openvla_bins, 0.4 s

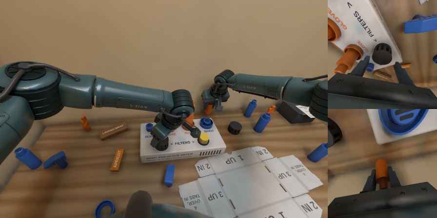R 232 -13 730, -2 48 87, -100 7 -6, 30. L -13 105 530, -28 56 78, -61 52 -60, 70. Base. Head -8 41. Camera 543, 0 -76 -66

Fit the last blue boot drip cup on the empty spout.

73 106 86 128 128 128 55 89 150 85 128 95 98 161 128 128 128 128 128
